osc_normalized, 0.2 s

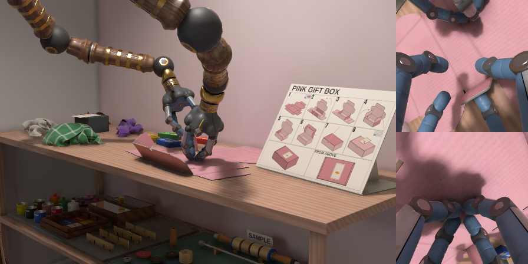R 664 -13 22, 0 40 -92, -1 92 40, 10, tips 0 -13 176, 17 0 179, 0 17 179, -17 0 179. L 731 118 84, 7 -59 -80, -99 -11 0, 60, tips 0 39 178, 40 0 179, 0 -40 179, -42 0 179. Base. Camera -323 -1514 373, 55 82 -15, 83 -55 0

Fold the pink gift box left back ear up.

[0.000, 0.000, 0.000, 0.000, 0.000, 0.000, 0.55, 0.000, 0.000, 0.000, 0.000, 0.000, 0.000, 0.000, 0.000, 0.000, 0.000, 0.000, 0.000, -0.010, -0.084, 0.028, -0.070, -0.001, -0.124, 0.39, 0.000, 0.000, 0.000, 0.000, 0.000, 0.000, 0.000, 0.000, 0.000, 0.000, 0.000, 0.000, 0.000, 0.000, 0.000]
